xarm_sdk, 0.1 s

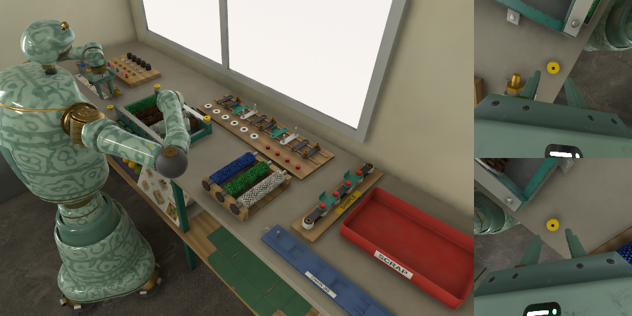R 357 -297 84, 0 0 -100, 84 -54 0, 48. L 350 291 83, 0 -1 -100, -99 -15 0, 48. Base. Camera -142 -1180 888, 51 56 -66, 73 -68 -2
right.set_servo_cartesian([356.6, -296.7, 83.8, -179.9, -0.1, 57.6])
right.set_gripper_position(368)
left.set_servo_cartesian([349.9, 291.1, 82.6, 179.8, -0.4, -81.3])
left.set_gripper_position(372)
base.move(0.0, 0.0, 0.0)

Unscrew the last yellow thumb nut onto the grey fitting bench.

right.set_servo_cartesian([373.0, -289.7, 110.4, -179.9, 0.0, 35.6])
left.set_servo_cartesian([366.5, 284.4, 112.2, 179.7, -0.4, -100.8])
base.move(-0.1, 0.0, 0.0)
